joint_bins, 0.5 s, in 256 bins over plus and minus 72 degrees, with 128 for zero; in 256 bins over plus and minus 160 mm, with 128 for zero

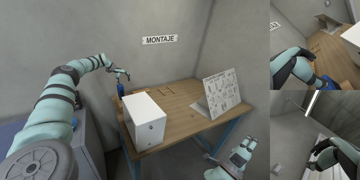R joints 46 25 -69 82 -39 -118 150, 563 -128 181, 95 -32 3, -6 -9 99, 26, tips 12 20 105, 20 58 106, 5 58 105. L joints 90 81 -102 45 -45 71 107, 561 542 258, 5 -15 -99, -92 37 -11, 66, tips 13 0 104, 17 -78 105, 4 -79 105. Torso joints 320. Base. Head 38 29. Camera 94 59 593, 66 54 -52, 62 -78 -3

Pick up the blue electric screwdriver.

128 128 128 128 128 128 128 82 128 128 128 128 128 128 128 128 128 129 128 124 126 120 128 123 209 128 128 128 128 128 128 128 128 128 128 128 128 128 128 128
